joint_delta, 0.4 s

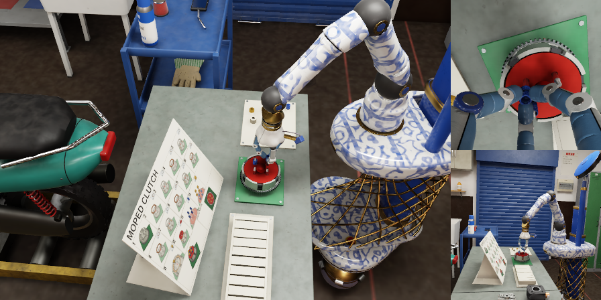R joints -22 26 -10 112 5 43 -21, 473 95 112, 0 -1 -100, 86 50 0, 10, tips 0 -13 145, 11 7 146, -11 6 146. Torso joints 506. Base. Camera 735 972 1212, -9 -64 -76, -99 15 -1

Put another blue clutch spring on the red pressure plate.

R502511502504502485499490t500507497i491496496m509495495 B500500500
